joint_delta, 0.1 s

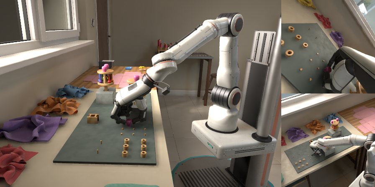R joints -22 2 114 -53 48 37, 596 121 17, -2 -21 -98, 100 -10 0, 10, tips 24 44 155, 25 88 157, 9 62 105, -14 57 94, -31 56 84. Torso joints 244. Base. Camera 745 937 410, -23 -93 -30, -97 23 1

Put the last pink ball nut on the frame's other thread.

R500500500500500500501t500498500i500499499m500500500r500500499l500500500 B500500500
